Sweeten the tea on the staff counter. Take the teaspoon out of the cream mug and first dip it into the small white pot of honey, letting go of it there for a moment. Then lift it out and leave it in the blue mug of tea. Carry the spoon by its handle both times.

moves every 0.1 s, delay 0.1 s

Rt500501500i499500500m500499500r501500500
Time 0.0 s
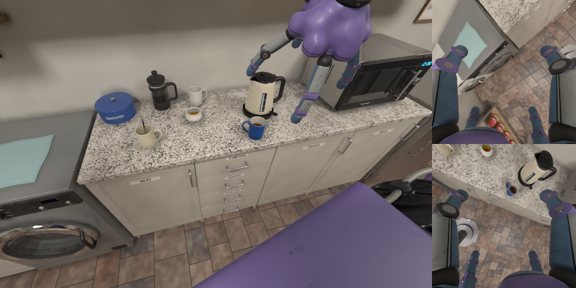C546 R550552357497591541599508489195t500390679i609500679m500609679r391500679 L360567280480590538594507533195t500610679i610500679m500390679r390500679

R496500506499499503500t500512500i488500500m500488500r512500500
R490501515497497507500
R481503527495495512500t500510499i489500499m500489499r511500499
R474505538493494517500t500506499i490500499m500490499r510500499
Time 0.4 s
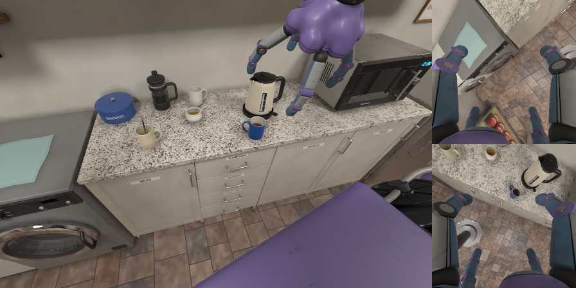C546 R547552362489592538599515492176t500402679i598500679m500598679r402500679 L360567280480590538594507533195t500610679i610500679m500390679r390500679

R469508543493493521500t500505500i489500500m500489500r511500500
R468511545493493524500t500505500i488500500m500488500r512500500
R468513544494493525500t500507500i487500500m500487500r513500500
R468515542495494525500t500508500i488500500m500488500r512500500
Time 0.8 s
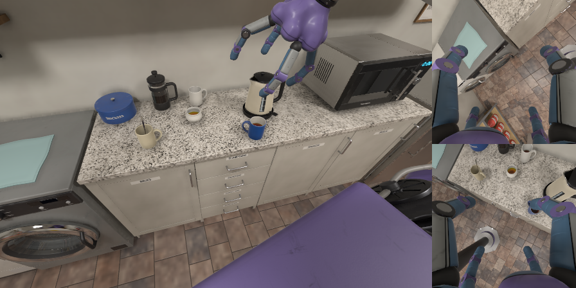C546 R533557377459587526590543497155t500409679i584500679m500584679r416500679 L359568281480590538595507532195t500610679i610500679m500390679r390500679

R469516538496496524500t500509500i488500500m500488500r512500500
R472517536497498523500t500509500i488500500m500488500r512500500
R476517533497499523500t500509500i488500500m500488500r512500500
R479517530498500522500t500510500i488500500m500488500r512500500
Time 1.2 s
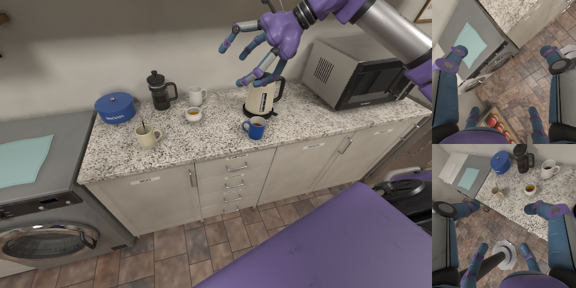C546 R520563392431570517571571498128t500421679i569500679m500569679r431500679 L359568280480590538595507532195t500610679i610500679m500390679r390500679

R482516528499501521500t500510500i488500500m500488500r512500500
R483516527500502520500t500511500i488500500m500488500r512500500
R482518529500504522500t500512500i488500500m500488500r512500500
R482522531499506524500t500512500i488500500m500488500r512500500
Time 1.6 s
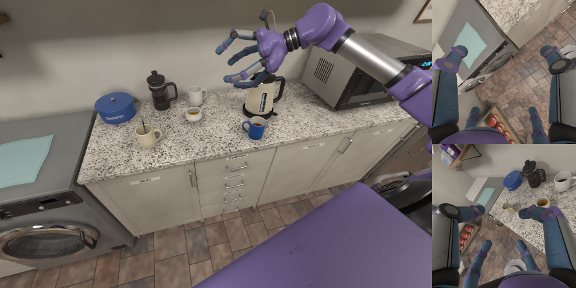C546 R512569405413547515547588496101t500434679i555500679m500555679r445500679 L360567280480590538594507533195t500610679i610500679m500390679r390500679

R483525531500508525500t500512500i488500500m500488500r512500500
R484525531501510526500t500512500i488500500m500488500r512500500
R486526531500513526500t500512500i488500500m500488500r512500500
R489527530500515525500t500512500i495500500m500495500r505500500
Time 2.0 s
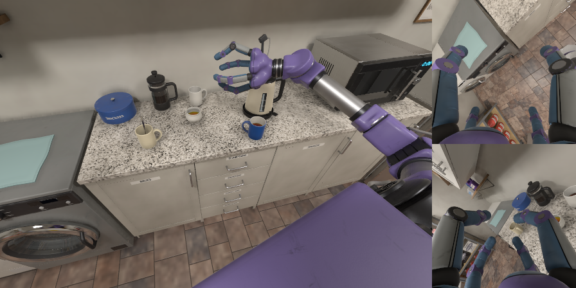C546 R505579417405514527512599491070t500450679i540500679m500540679r460500679 L359568280480590538595507532195t500610679i610500679m500390679r390500679

R492525528500517523500t500512500i494500500m500495500r505500500
R493525527499520522500t500511500m500497500r503500500
R495524527498522520500t500503498i491500497m500491497r509500497
R496524526496523518500t500499500i499500500m500498500r502500500
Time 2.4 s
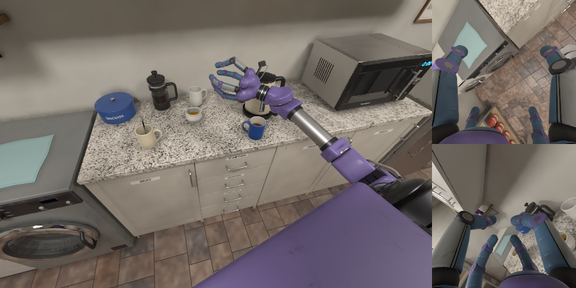C546 R502588430415484550477597491049t500465679i533500679m500534679r466500679 L359568280480590538595507532195t500610679i610500679m500390679r390500679

R496523525494523516500t500504499i495500498m500495498r505500498
R495523524493524514500t500512496i487500494m500488494r512500494
R495519518493519510500t500518492i477500488m500478488r522500488
R496512510494512506500t500497502i505500502m500504502r496500502
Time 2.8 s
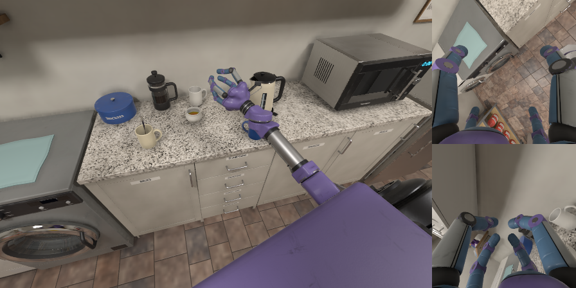C546 R501598441440474575454589495031t500472675i522500674m500523674r477500674 L359568280480590538595508532195t500610679i610500679m500390679r390500679

R498505506496507503500t500492505i515500507m500514507r486500507
R499503505497506503500
R499504505497506502500
R497506504497505502500
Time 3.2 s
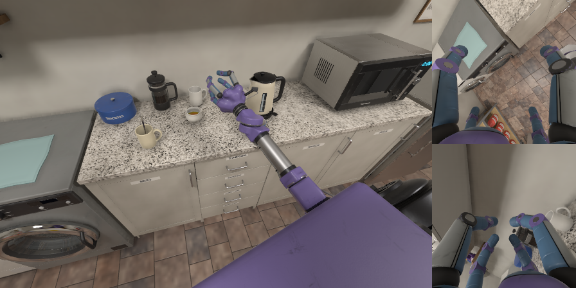C546 R500600445450475583449586495044t500468679i532500679m500532679r468500679 L360567280480590538594507533195t500610679i610500679m500390679r390500679

R496507504496504502500
R497506505495505502500
R496506506495506502500
R490511510490509503500
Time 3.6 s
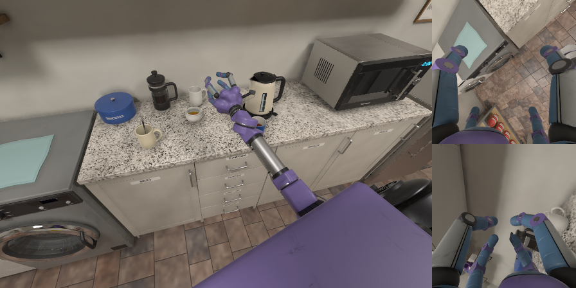C546 R499603447456478587446584494045t500467679i533500679m500533679r468500679 L360567280480590538594507533195t500610679i610500679m500390679r390500679

R482518515484512504500
R473521515480512504500
R467521513478510503500
R460519509476506502500
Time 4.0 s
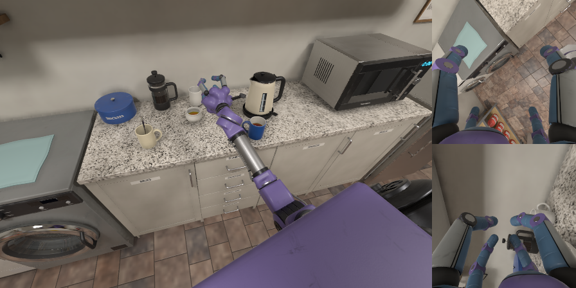C546 R489612454472501596439577482045t500467679i533500679m500533679r467500679 L360567280480590538594508533195t500610679i610500679m500390679r390500679

R453517506475502501500
R449514501476499500500
R447512497476497500500
R446510493477495499500
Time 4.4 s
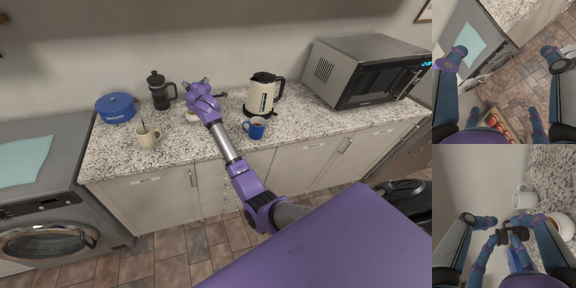C546 R471619455472529592439568460045t500468679i533500679m500533679r467500679 L360567280480590538594508533195t500610679i610500679m500390679r390500679

R447507489478493498500
R448506484478491497500
R449504481478490497500
R451502477479489496500
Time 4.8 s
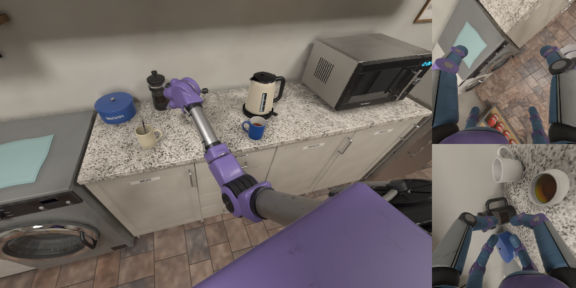C546 R448624448465556575446553435045t500468679i533500679m500533679r467500679 L360567280480590538594508533195t500610679i610500679m500390679r390500679

R453501473479489495500
R456500468479488494500
R459499465479488493500
R466498465481489492500
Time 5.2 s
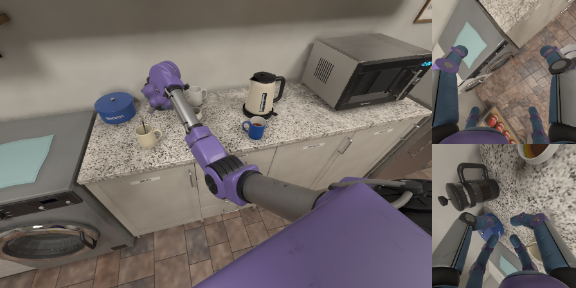C546 R429625435460578549462535414045t500468679i533500679m500533679r467500679 L360567280480590538594508533195t500610679i610500679m500390679r390500679

R473497467483490492500
R481498472486492493500
R488498479490494495500
R495499489494496497500
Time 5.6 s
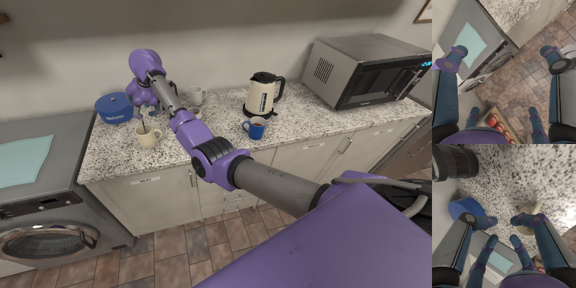C546 R419624421465590526477518404045t500468679i533500679m500533679r467500679 L360567280480590538594507533195t500610679i610500679m500390679r390500679

R498500497
hold
hold
hold
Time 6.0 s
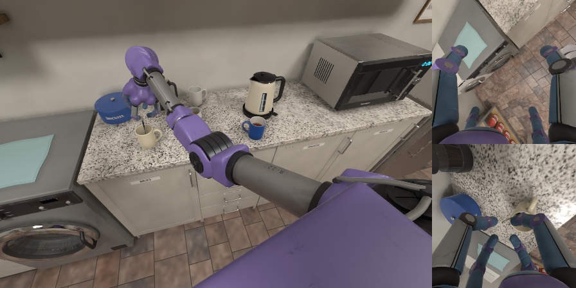C546 R418625419466591522479515403045t500468679i533500679m500533679r467500679 L359568280480590538595507532195t500610679i610500679m500390679r390500679

R496510500t500504500i496500500m500496500r504500500
R492519501t500505498i492500497m500492497r508500497
R491524501t500503500i497500500m500497500r503500500
R492521503t500506498i490500496m500490496r510500496
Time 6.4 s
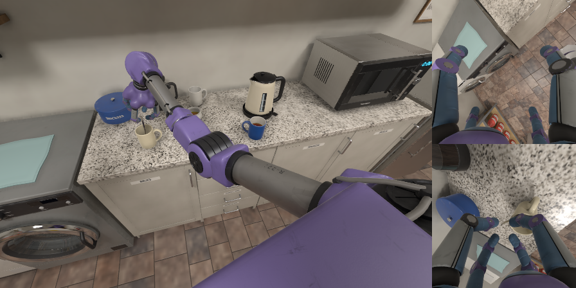C546 R415631419466592521480515403036t500472678i527500678m500527678r473500678 L360567280480590538594507533195t500610679i610500679m500390679r390500679

R493519503t500498501i502500501m500502501r498500501
R493516504t500498501i502500501m500502501
R496510502r495500502
R499503501m500502501r498500501
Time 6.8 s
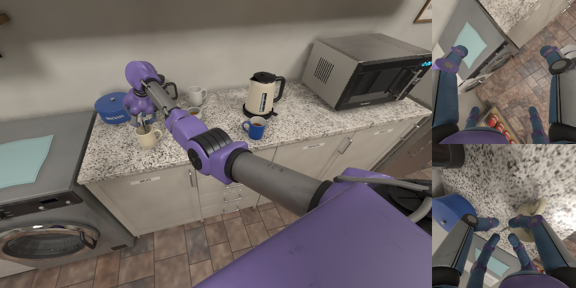C546 R413637420466592521480515403036t500471679i527500678m500527678r472500678 L360567280480590538594507533195t500610679i610500679m500390679r390500679

Ri502500501
Rt500505500i497500501m500496500r504500500
hold
Rt500505500i496500500m500495500r505500500
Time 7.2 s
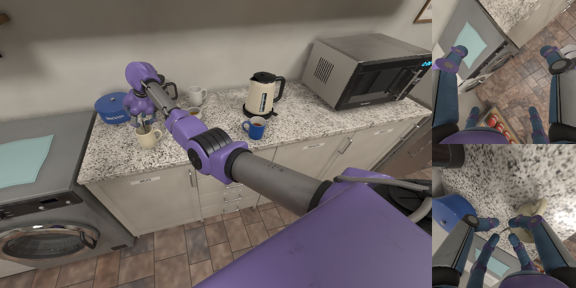C546 R413637420466591522480515403031t500475679i525500679m500526679r474500679 L360567280480590538594507533195t500610679i610500679m500390679r390500679

Rt500505500i495500500m500495500r505500500
Rt500505500i495500500m500495500r505500500
Rt500505500i495500500m500495500r505500500
Rt500505500i495500500m500495500r505500500
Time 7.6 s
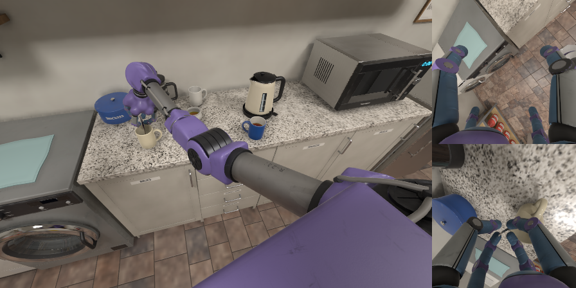C546 R412637420466591522480515403021t500480679i521500679m500521679r479500679 L360567280480590538594507533195t500610679i610500679m500390679r390500679

Rt500505500i495500500m500495500r505500500
Rt500505500i495500500m500495500r505500500
Rt500505500i494500500m500495500r505500500
Rt500505500i499500500m500499500r506500500
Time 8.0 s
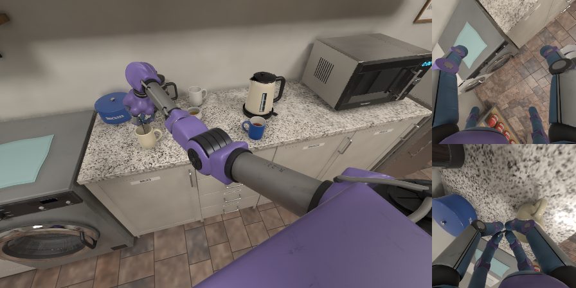C546 R413637420466591522480515403010t500486679i516500680m500516680r484500679 L360567280480590538594507533195t500610679i610500679m500390679r390500679

Rt500505500m500500499r501500499
Rt500506500
Rt500508495i485500493m500486493r513500493
Rt500515489i474500484m500474485r525499485
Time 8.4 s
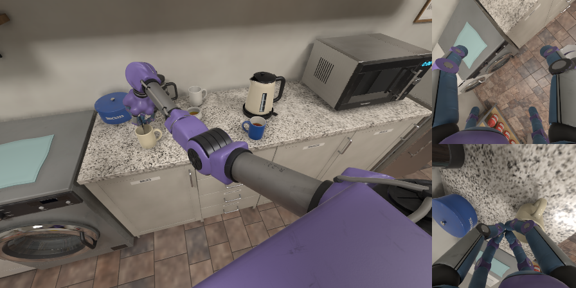C546 R413637420466591521480515403005t500491680i516500680m500516679r485501679 L360567280480590538594507533195t500610679i610500679m500390679r390500679

Rt500520484i466500476m501467477r533499477
Rt500516488i471500480m501474482r525501482
Rt500513491i476500485m501479487r519502488
Rt500512492i478500486m502481489r517502489
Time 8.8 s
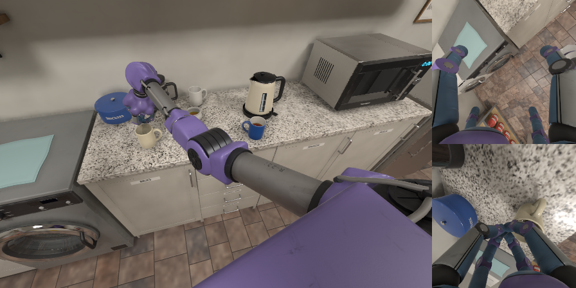C546 R413637420466591521480515403000t500492677i512500678m499511677r492498676 L360567280480590538594507533195t500610679i610500679m500390679r390500679

Rt500515490i475500483m501477485r521502486
Rt500513492i478500486m501480487r518502488
R501500500t500514491i476500485m501479486r519502487
R503494496t500513492i478500486m501480487r518502488
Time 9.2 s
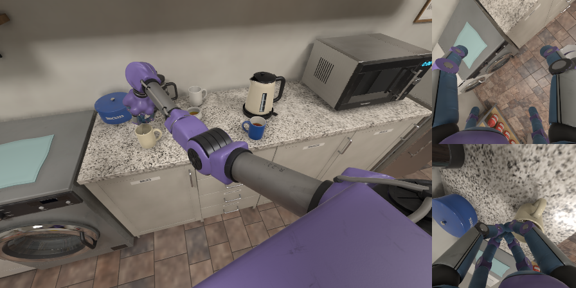C546 R413637420466591521480515403000t500492678i512500678m499510677r492497676 L360567280480590538594507533195t500610679i610500679m500390679r390500679

R506488493
R507482490t500515490i475500483m501477485r521502486
R508477489501499500500t500517488i472500480m501475482r524502483
R507471490t500504497i491500495m501494496r505502497
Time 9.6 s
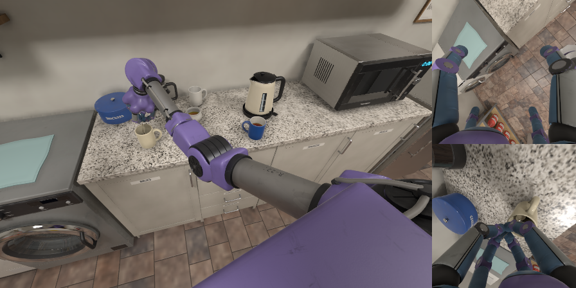C546 R415630417465591522480516403000t500492678i512500678m499510677r492498676 L360567280480590538594507533195t500610679i610500679m500390679r390500679

R506466492t500512493i480500488m501482489r516502490
R504461495499500499500t500520487i470500478m501472480r526502481
R503461496i469500478
R502468497
